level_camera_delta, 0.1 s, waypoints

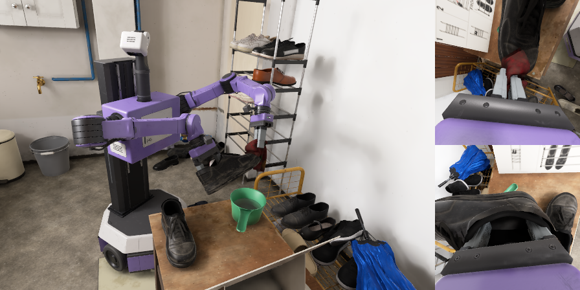R 26 525 843, 51 81 -30, -70 17 -70, 75. L 198 450 963, -5 87 -50, -43 43 79, 10. Base. Camera 1277, 3 43 90, 100 -6 0

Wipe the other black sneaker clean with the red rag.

R526496506462497481519 L520520515502502500496 B500500499
